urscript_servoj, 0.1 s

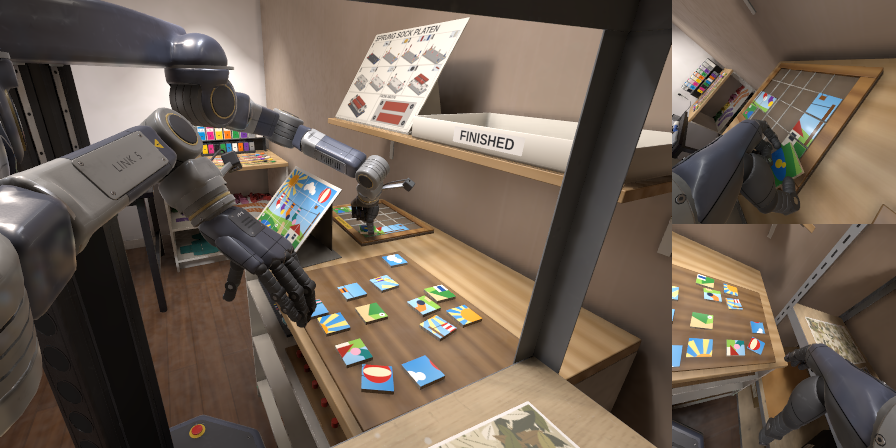R joints 32 77 -95 136 40 -103 98, 343 -80 174, 0 0 -100, 100 0 0, 96, tips 15 -12 123, 21 106 124, 4 106 125, -13 107 122, -28 104 102. L joints 76 72 -107 86 42 -94 126, 387 512 35, 0 0 -100, 29 -96 0, 28, tips 16 -18 107, 16 -77 108, 6 -45 64, -10 -42 58, -22 -41 53. Torso joints 624. Base. Camera 535 -444 458, -23 89 -39, 97 26 1
servoj([0.5529, 1.3484, -1.6651, 2.3688, 0.7067, -1.7916, 1.7113]) # right
rq_move(0) # right
set_thumb([0.015, -0.012, 0.123]) # right
set_index([0.021, 0.106, 0.124]) # right
set_middle([0.004, 0.106, 0.125]) # right
set_ring([-0.013, 0.107, 0.122]) # right
set_little([-0.028, 0.104, 0.102]) # right
servoj([1.3281, 1.2546, -1.8629, 1.5007, 0.7263, -1.6395, 2.1937]) # left
rq_move(180) # left
set_thumb([0.016, -0.018, 0.107]) # left
set_index([0.016, -0.077, 0.108]) # left
set_middle([0.006, -0.045, 0.064]) # left
set_ring([-0.010, -0.042, 0.058]) # left
set_little([-0.022, -0.041, 0.053]) # left
set_torso([0.624])
set_base([0.000, 0.000, 0.0000])

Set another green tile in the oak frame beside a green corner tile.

servoj([0.5518, 1.3500, -1.6599, 2.3688, 0.7114, -1.7943, 1.7102]) # right
servoj([1.4233, 1.2722, -1.8497, 1.4195, 0.7545, -1.6082, 2.1600]) # left
rq_move(220) # left
set_thumb([0.017, -0.022, 0.106]) # left
set_index([0.017, -0.072, 0.106]) # left
set_little([-0.021, -0.041, 0.052]) # left
set_torso([0.623])
set_base([0.000, 0.000, 0.0002])
